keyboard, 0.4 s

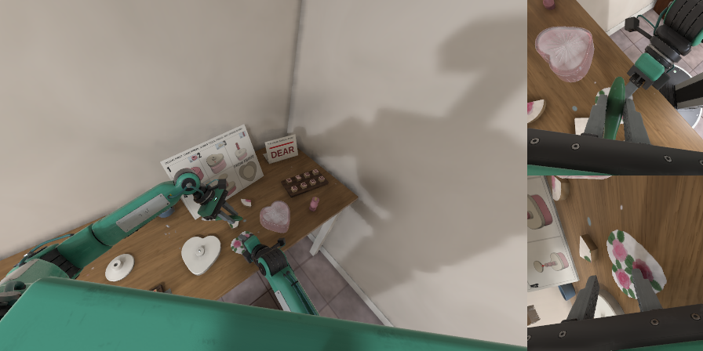R -79 746 308, -52 63 58, 42 78 -47, 44. L -111 600 340, 59 79 -14, -25 1 -97, 21. Base. Camera 780, 0 74 67, 100 0 0

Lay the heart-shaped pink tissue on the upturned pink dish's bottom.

R> d11 f1 s16 L> x21
